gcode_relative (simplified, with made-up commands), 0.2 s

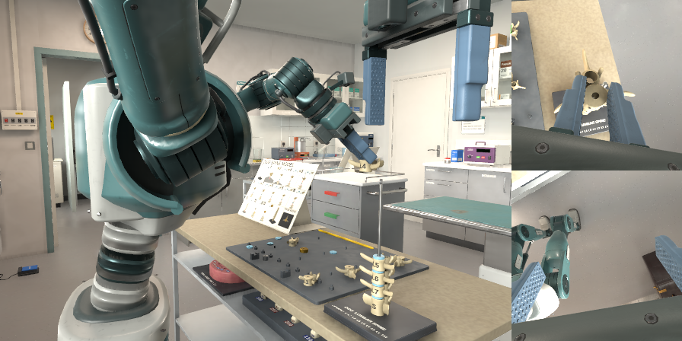R 257 -384 1255, 0 0 -100, 0 -100 0, 110. L 425 -71 1191, 70 -12 -71, -17 -98 0, 22. Base. Camera -1 -672 1233, 31 95 -10, 95 -31 -1

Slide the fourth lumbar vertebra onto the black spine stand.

T2 G91 G1 X13.7 Y-10.0 Z-1.9 A0.0 B0.0 C-0.5 S19.2
